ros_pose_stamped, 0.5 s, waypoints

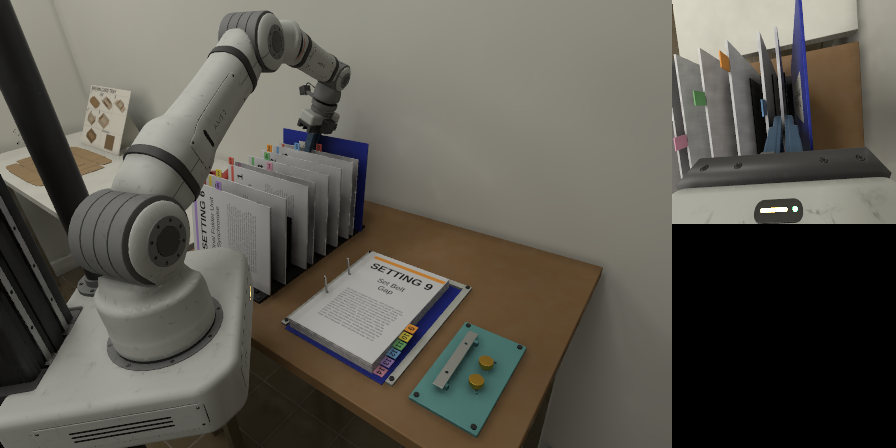R 328 640 202, -38 11 -92, 72 65 -22, 3. Base. Camera 280 -510 609, 8 87 -49, 99 -14 -8
pose: {position: {x: 0.3277, y: 0.6397, z: 0.2022}, orientation: {x: -0.414, y: -0.887, z: 0.029, w: 0.200}}
gripper: {position: 0.0034}
base: {forward: 0.0000, left: 0.0000, turn_left: 0.000}

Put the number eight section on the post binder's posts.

pose: {position: {x: 0.3596, y: 0.6201, z: 0.2689}, orientation: {x: -0.414, y: -0.887, z: 0.029, w: 0.200}}
gripper: {position: 0.0004}
base: {forward: 0.0003, left: 0.0000, turn_left: 0.000}
